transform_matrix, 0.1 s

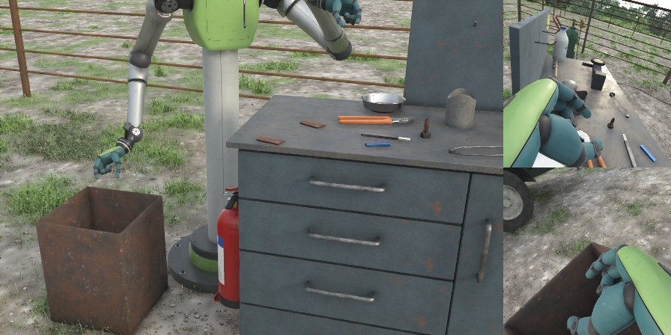R 135 -521 583, 74 -18 -64, -25 -97 -1, 39, tips 15 10 124, 15 84 125, 7 44 74, -10 40 66, -21 39 59. L 589 249 1181, 78 -25 -58, -43 -88 -20, 18, tips 15 -23 124, 15 -70 125, 7 -43 74, -10 -40 66, -21 -39 59. Camera 2200 -747 1409, -86 35 -37, 37 93 0
right matrix: 0.621 -0.245 0.745 0.135 -0.163 -0.969 -0.183 -0.521 0.767 -0.008 -0.642 0.583; gripper: 0.039; thumb: 0.015 0.010 0.124; index: 0.015 0.084 0.125; middle: 0.007 0.044 0.074; ring: -0.010 0.040 0.066; little: -0.021 0.039 0.059
left matrix: 0.457 -0.434 0.776 0.589 -0.407 -0.878 -0.251 0.249 0.790 -0.202 -0.578 1.181; gripper: 0.018; thumb: 0.015 -0.023 0.124; index: 0.015 -0.070 0.125; middle: 0.007 -0.043 0.074; ring: -0.010 -0.040 0.066; little: -0.021 -0.039 0.059

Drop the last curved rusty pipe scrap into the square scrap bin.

right matrix: 0.616 -0.243 0.749 0.134 -0.160 -0.970 -0.183 -0.516 0.771 -0.007 -0.637 0.626; gripper: 0.040; thumb: 0.015 0.009 0.124; index: 0.015 0.083 0.125; middle: 0.007 0.043 0.073
left index: 0.015 -0.069 0.125
